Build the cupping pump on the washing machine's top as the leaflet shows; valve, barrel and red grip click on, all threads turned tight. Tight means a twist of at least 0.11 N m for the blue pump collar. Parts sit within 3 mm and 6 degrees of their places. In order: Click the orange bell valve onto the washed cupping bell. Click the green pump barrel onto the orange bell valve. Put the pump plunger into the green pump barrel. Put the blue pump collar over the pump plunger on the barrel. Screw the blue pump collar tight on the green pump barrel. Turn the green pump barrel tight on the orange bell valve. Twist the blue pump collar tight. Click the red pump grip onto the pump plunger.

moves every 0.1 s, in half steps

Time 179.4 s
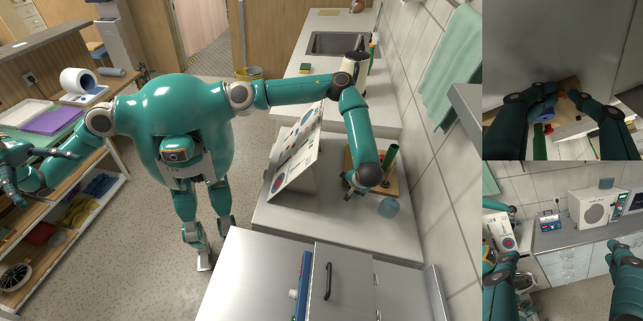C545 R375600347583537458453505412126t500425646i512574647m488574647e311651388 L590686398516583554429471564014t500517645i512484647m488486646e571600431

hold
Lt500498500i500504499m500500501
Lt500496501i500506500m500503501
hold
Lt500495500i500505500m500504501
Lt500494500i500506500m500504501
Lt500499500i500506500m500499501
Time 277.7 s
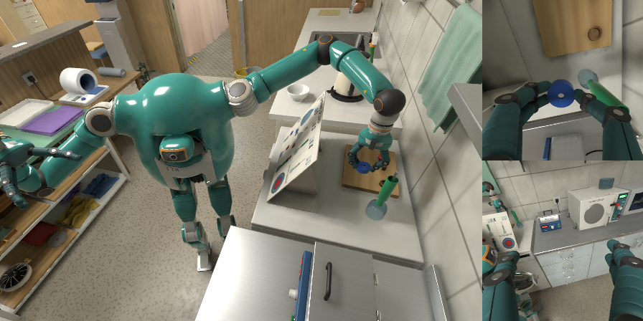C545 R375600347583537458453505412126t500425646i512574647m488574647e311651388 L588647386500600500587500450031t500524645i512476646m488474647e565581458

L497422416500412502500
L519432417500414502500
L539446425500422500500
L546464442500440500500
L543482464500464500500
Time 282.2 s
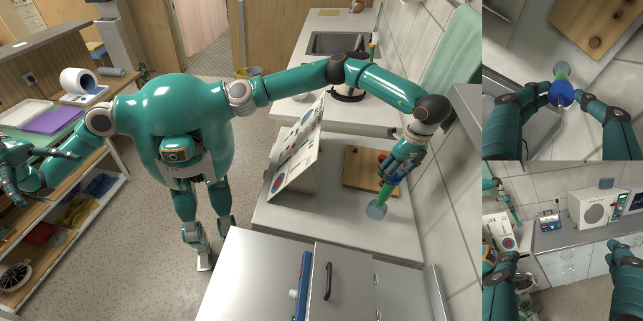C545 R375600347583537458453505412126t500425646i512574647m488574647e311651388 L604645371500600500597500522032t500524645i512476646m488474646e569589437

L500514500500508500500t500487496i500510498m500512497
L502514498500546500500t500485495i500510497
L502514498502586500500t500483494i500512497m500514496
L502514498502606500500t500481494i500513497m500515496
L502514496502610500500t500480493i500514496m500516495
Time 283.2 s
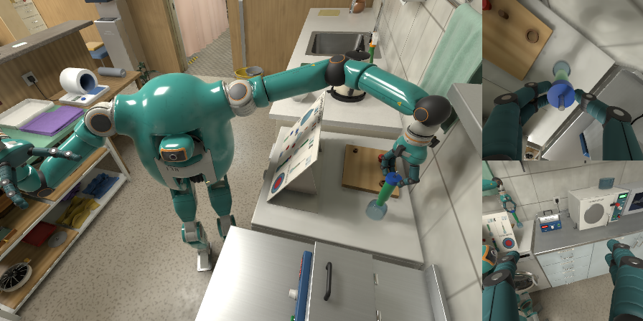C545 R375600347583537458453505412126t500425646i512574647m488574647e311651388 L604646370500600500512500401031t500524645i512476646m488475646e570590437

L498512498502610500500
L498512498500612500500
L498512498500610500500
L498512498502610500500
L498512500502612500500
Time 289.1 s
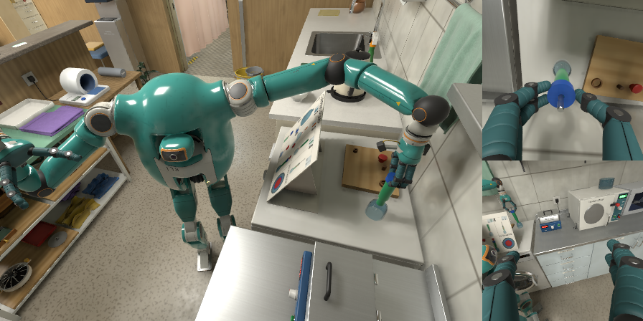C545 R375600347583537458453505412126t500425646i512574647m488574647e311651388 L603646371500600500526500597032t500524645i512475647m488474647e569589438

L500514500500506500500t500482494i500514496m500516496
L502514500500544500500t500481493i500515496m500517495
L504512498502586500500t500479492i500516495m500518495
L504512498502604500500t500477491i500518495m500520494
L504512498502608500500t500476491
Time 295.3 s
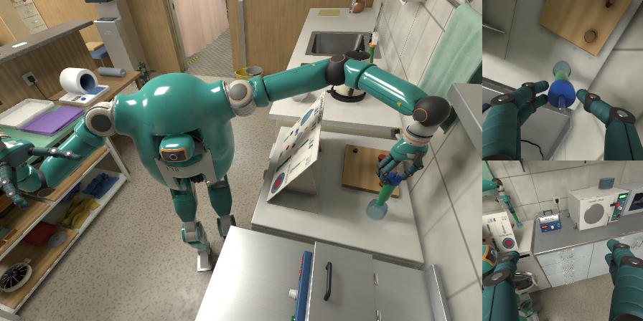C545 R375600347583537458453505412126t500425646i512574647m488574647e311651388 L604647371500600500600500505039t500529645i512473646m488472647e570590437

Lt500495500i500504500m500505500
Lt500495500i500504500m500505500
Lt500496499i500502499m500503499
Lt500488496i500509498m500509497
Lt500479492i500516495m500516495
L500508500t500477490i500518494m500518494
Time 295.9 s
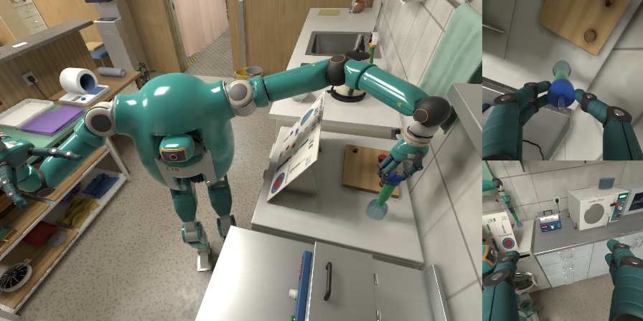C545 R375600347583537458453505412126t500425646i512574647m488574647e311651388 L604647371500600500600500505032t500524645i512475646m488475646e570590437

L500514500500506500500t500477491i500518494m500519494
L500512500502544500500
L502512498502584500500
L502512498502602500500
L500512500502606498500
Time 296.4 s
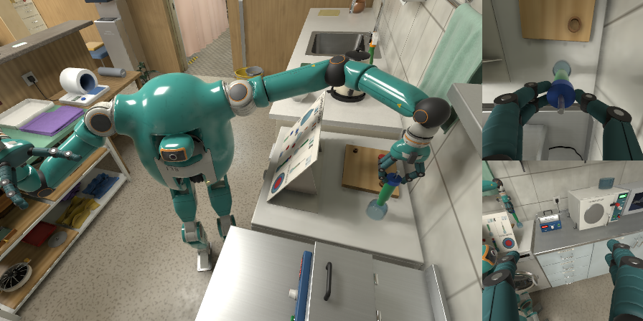C545 R375600347583537458453505412126t500425646i512574647m488574647e311651388 L604647371500600500589500455030t500524645i512476646m488476646e570590437

L500510500500608498500e498494504
L500510500502606500500e498494500
L500510500502606500500
L500510500502608500500
L498510500502608500500
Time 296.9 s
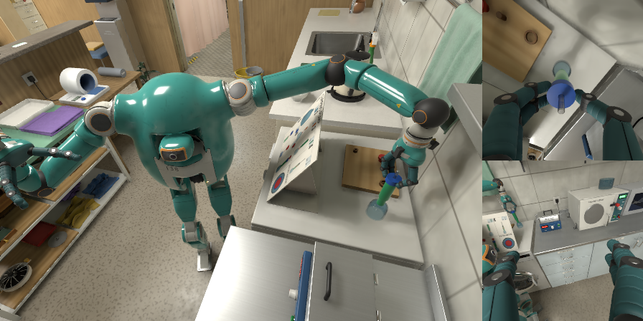C545 R375600347583537458453505412126t500425646i512574647m488574647e311651388 L604647370500600500509500400030t500524645i512476646m488476646e570590437

L498510502500606500500
L500510502500606500500
L500510502502598500500
L500510502502562500500
hold
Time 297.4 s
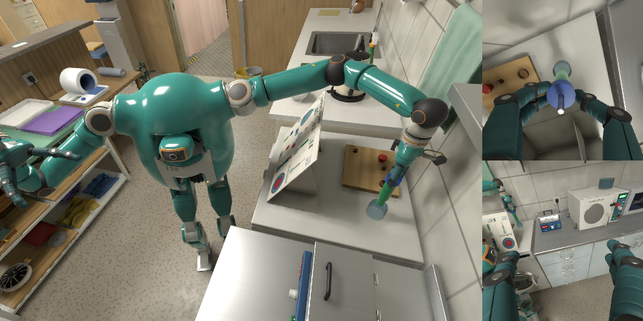C545 R375600347583537458453505412126t500425646i512574647m488574647e311651388 L603648371500600500431500428030t500524645i512476646m488476646e570590437

hold
hold
L500514502t500471487i500523492m500524492
L500522502t500470486i500524492m500525491
L500524502502520500500t500469486
L500524502502550500500t500469485
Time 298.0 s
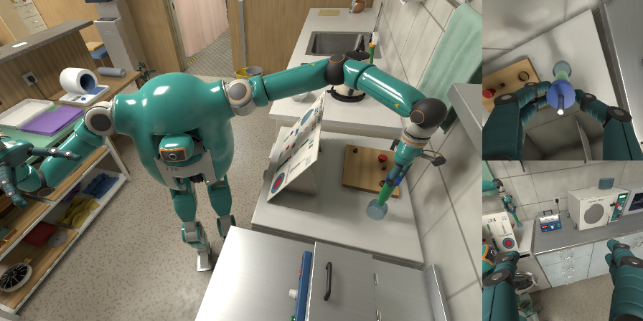C545 R375600347583537458453505412126t500425646i512574647m488574647e311651388 L603648371501600499426500433030t500523644i512476646m488476646e570590438

L502522502502570502500
L502522502504578502500
L500522502504580500500
L500522502502580500500
L502522502502562502500
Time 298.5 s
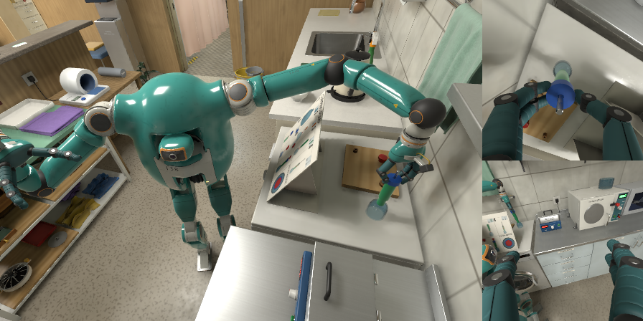C545 R375600347583537458453505412126t500425646i512574647m488574647e311651388 L603648371501600499400501496030t500523644i512476646m488476646e570590438

L502522502502532502500
hold
hold
hold
L502522502502508502500
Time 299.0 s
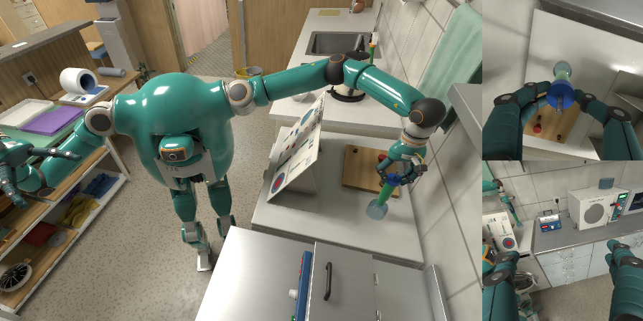C545 R375600347583537458453505412126t500425646i512574647m488574647e311651388 L603648371501600499400501510030t500523644i512475646m488476646e570590438

L502524502502530502500
L502524502504542502500
L500524500504528502500
hold
hold
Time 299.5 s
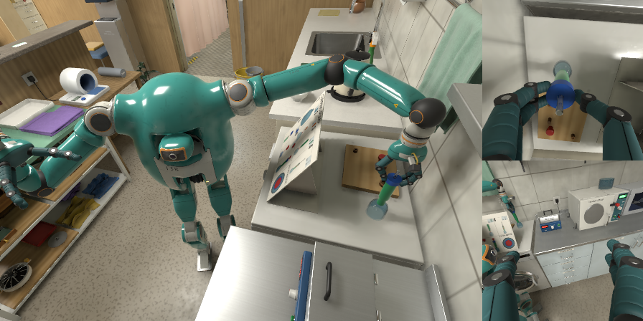C545 R375600347583537458453505412126t500425646i512574647m488574647e311651388 L603648371501600499405501530029t500523644i512475646m488476646e570590438

L500524500502510502500
L500526500502530502500
L502526500502542502500
L502526500504528502500
hold
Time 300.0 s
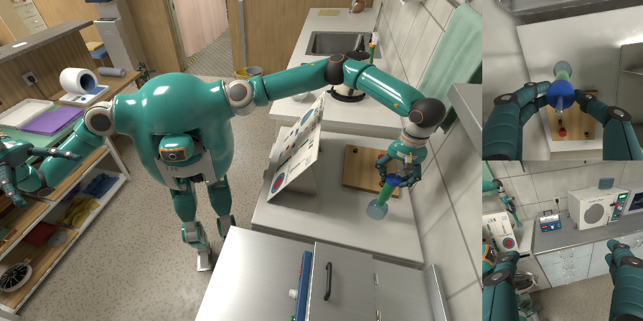C545 R375600347583537458453505412126t500425646i512574647m488574647e311651388 L603648371501600499413501549029t500523644i512475646m488476646e570590438

hold
L500526500502510502500
L500528502502530502500
L500528502504542502500
L502528500504528502500
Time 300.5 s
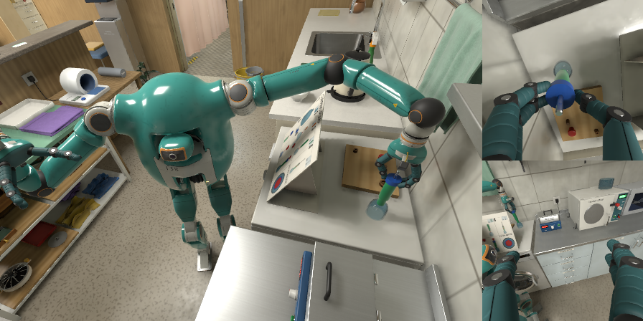C545 R375600347583537458453505412126t500425646i512574647m488574647e311651388 L603648371501600499423501563029t500522644i512475646m488476646e570590439

L502528500
hold
hold
L500528500504510502500
L502528500504530502500
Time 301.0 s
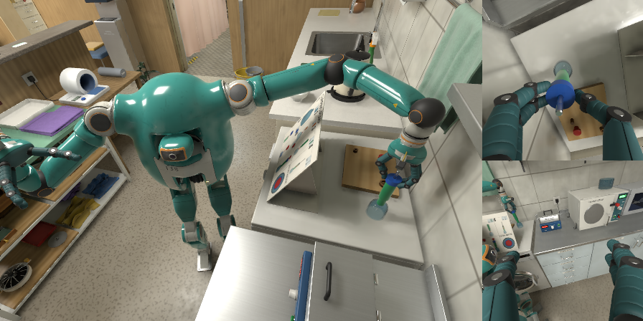C545 R375600347583537458453505412126t500425646i512574647m488574647e311651388 L603648371501600499426502568029t500522644i512475646m488476646e570590439

L502530500504542502500
L502530502504528502500
hold
hold
L502508500502502502500t500480492i500517495m500517495
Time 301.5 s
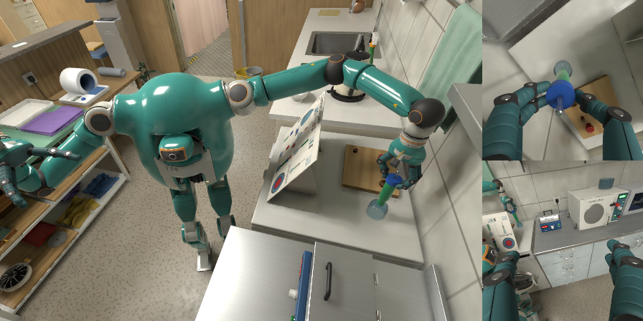C545 R375600347583537458453505412126t500425646i512574647m488574647e311651388 L604648371501600499440502580029t500522644i512475646m488476646e570590439

L500510500t500495498i500504499m500504499
L500506500502502502500t500501500i500499500m500499500
L498498502502494502500t500501500i500497500m500498500
L498498500502460502500t500502500i500497500m500497500
L500500498500422502500t500502500i500497500m500497500
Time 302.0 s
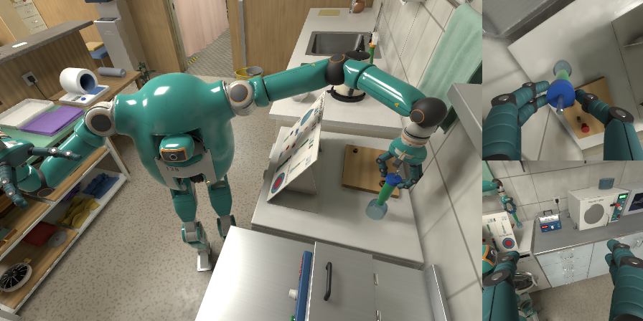C545 R375600347583537458453505412126t500425646i512574647m488574647e311651388 L603648372500600500430500572036t500526644i512472646m488473646e570590438

L500500498500406500500t500502500
L498502498500402500500m500499500
L498502498500400500500
L500502498500402500500t500502500
L500502498500402500500t500503501m500499501
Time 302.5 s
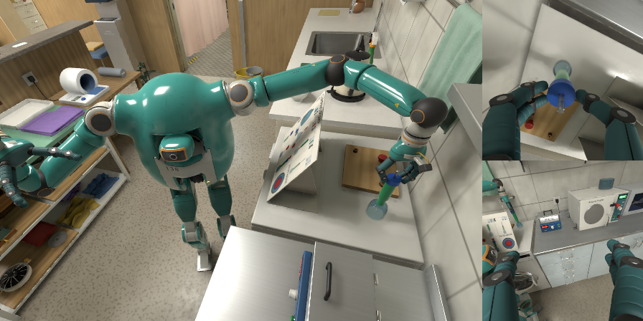C545 R375600347583537458453505412126t500425646i512574647m488574647e311651388 L603647371500600500401500487040t500528644i512470646m488471646e570590438

L500502498500402500500
L500502498500402500500t500502501i500499501
L500502498500408500500
L502502498500444500500t500501500
L502502500500480500500
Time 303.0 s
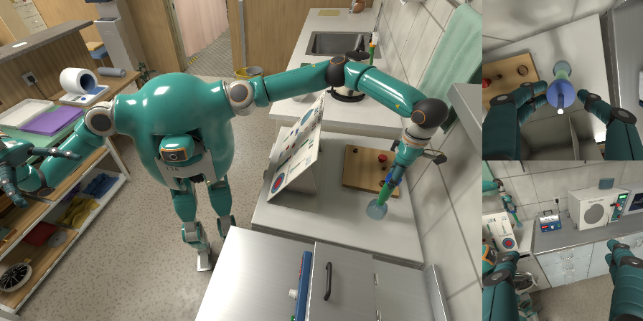C545 R375600347583537458453505412126t500425646i512574647m488574647e311651388 L603648370500600501440501420044t500531645i512469647m488470647e570591437

L500502500
hold
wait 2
L500500500t500495500i500506500m500505500
L500496500
Li500506500m500505500
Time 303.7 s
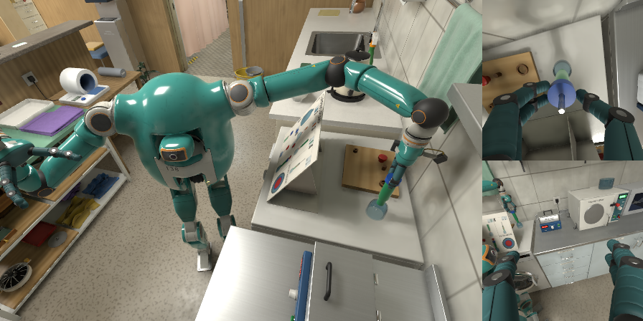C545 R375600347583537458453505412126t500425646i512574647m488574647e311651388 L603647371500600501441501419036t500528645i512474647m488474647e570591437

L500498498t500495500i500506500m500505500
L500504498t500501500i500501500m500506500
L500516500t500495499i500505499m500504499
L500522500500520500500t500482494i500515495m500513496
L500520500500556500500t500470487i500523491m500521492
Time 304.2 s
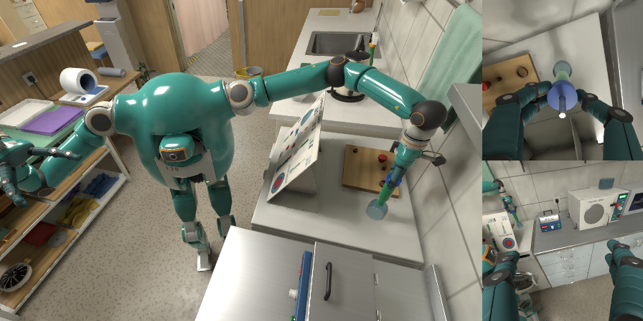C545 R375600347583537458453505412126t500425646i512574647m488574647e311651388 L604649370501600500432500426031t500526645i512476647m488477646e570591437

L498514500500562500500t500468485i500526490m500524491
L500512500502536502500m500524491
Li500526490
L502512500
hold
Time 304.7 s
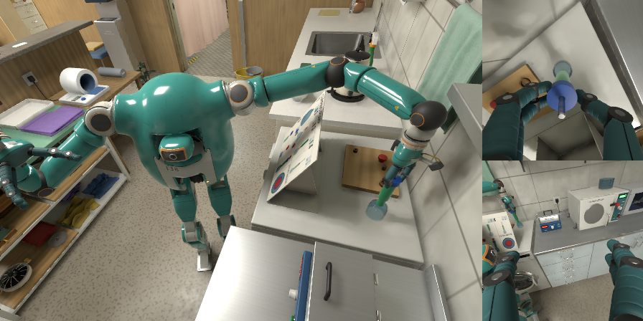C545 R375600347583537458453505412126t500425646i512574647m488574647e311651388 L603649370500600500417500444030t500525644i512477646m488478646e570591437

L500514500500512500500
L500518502500534500500
L500520502502538500500
L502520502502522500500
hold
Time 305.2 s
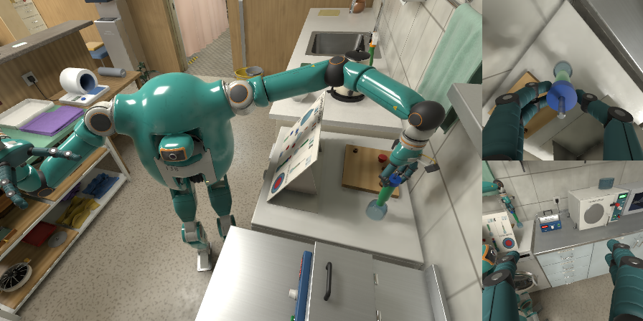C545 R375600347583537458453505412126t500425646i512574647m488574647e311651388 L603649371501600500408501461030t500524644i512477646m488478646e570591438

hold
L502520500502504502500
L502522500502524502500
L502524502502542502500
L500524502502532502500
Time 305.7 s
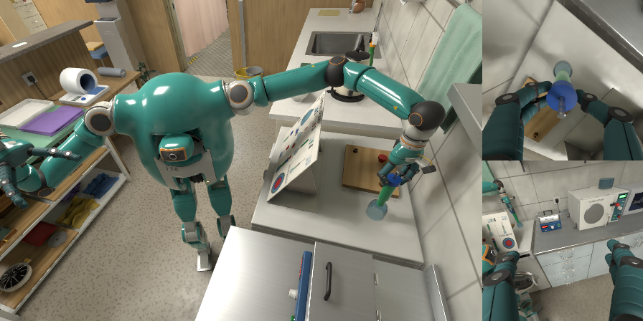C545 R375600347583537458453505412126t500425646i512574647m488574647e311651388 L603650371501600500402500479030t500524644i512477646m488478646e570591438

L500524500502514502500
hold
hold
L500524500502512502500
L500526500502534502500
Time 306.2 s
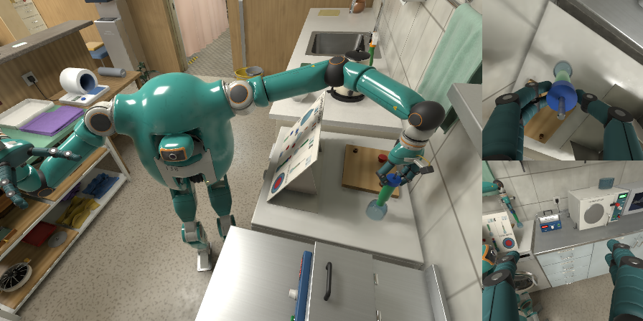C545 R375600347583537458453505412126t500425646i512574647m488574647e311651388 L603650371501600499401501488030t500524644i512477646m488478646e570591438

L502526502502540502500
L502526502502524502500
hold
hold
L500526500502506502500
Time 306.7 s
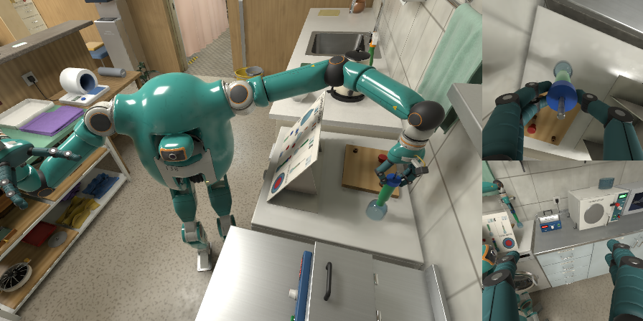C545 R375600347583537458453505412126t500425646i512574647m488574647e311651388 L603650371501600499400501502029t500524644i512477646m488478645e570591438

L500528500504524502500
L502528502504542502500
L502528502502534502500
hold
hold
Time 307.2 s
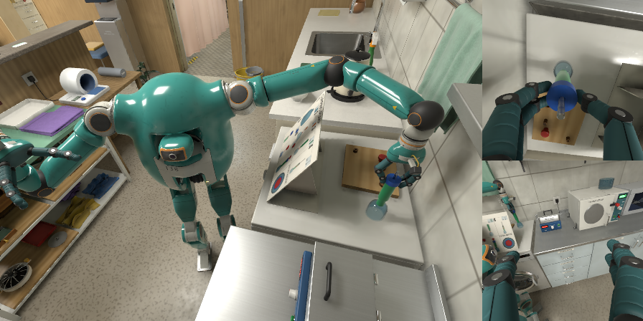C545 R375600347583537458453505412126t500425646i512574647m488574647e311651388 L603650371501600499403501523029t500524644i512477646m488478645e570591438

L500528500504506502500
L500530502504524502500
L502530502504542502500
L502530502504534502500
L502530502502514502500
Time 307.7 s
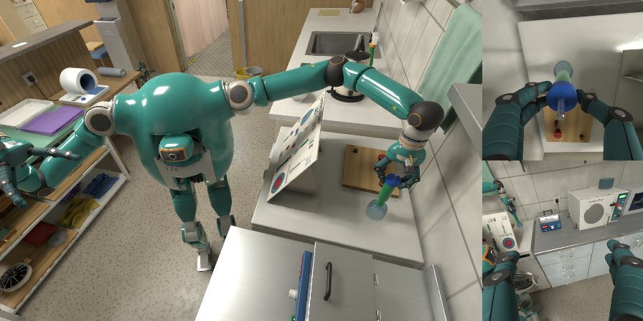C545 R375600347583537458453505412126t500425646i512574647m488574647e311651388 L603650371501600499409501542029t500524644i512477646m488478645e570591438

L502530500502506502500
hold
L500530500504506502500
L500530502504524502500
L502530502504542502500
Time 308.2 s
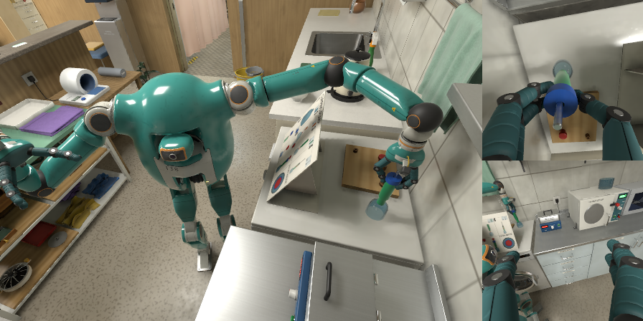C545 R375601347583537458453505412126t500425646i512574647m488574647e311651388 L603653371501600500415500553020t500519643i512481645m488482645e570591438

L502524500502534502500t500473488i500523491m500522492
hold
L500508500
hold
L500510500500504502500
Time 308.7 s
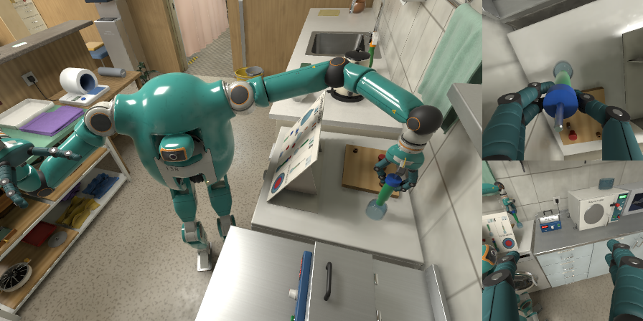C545 R375600347583537458453505412126t500425646i512574647m488574647e311651388 L603653371500600500421500561020t500519643i512481645m488482645e570592438

L500514500500522502500
L500518500502540500500
L500520500502532500500
hold
hold
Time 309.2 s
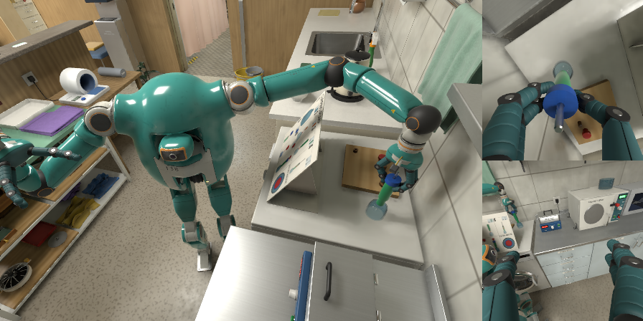C545 R375600347583537458453505412126t500425646i512574647m488574647e311651388 L603653371501600499435501576020t500519643i512481645m488482645e570592439

hold
L502506500t500482493i500516495m500515495
L500510500t500495498i500505499m500505499
L500508500t500501500i500499500m500499500
L500504500502494502500t500502500i500498500m500498500
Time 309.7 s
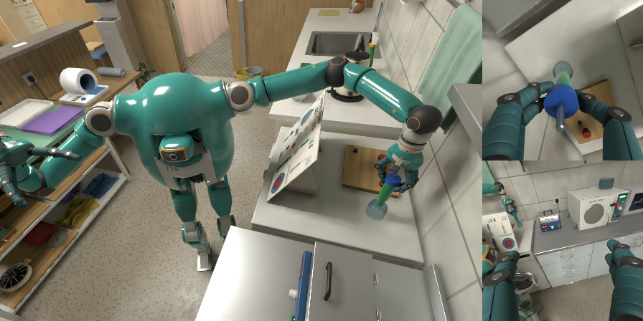C545 R375600347583537458453505412126t500425646i512574647m488574647e311651388 L603653371500600500435501576024t500522643i512479645m488481645e570592439

L500504498502460502500t500502500i500497500m500497500
L500502498500424500500t500504500i500495500m500495500
L498500498500408500500t500508501i500491501m500491501
L498500500500406500500t500508502i500493501
L500500498500406500500t500505502m500494501
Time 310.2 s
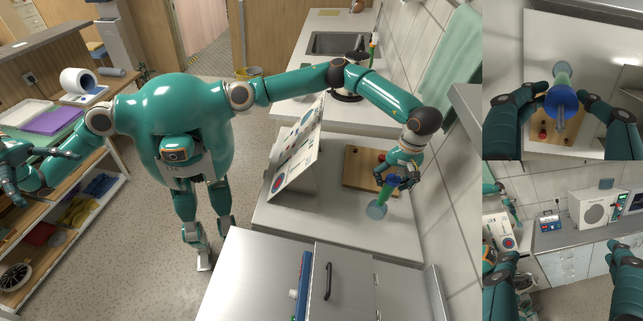C545 R375600347583537458453505412126t500425646i512574647m488574647e311651388 L603653371500600500401500511041t500530645i512471646m488472646e570592438

L502502498500404500500
L500502498498406500500i500499500
L500502498498406500500
L502500500500406500500
L502502500500410500500
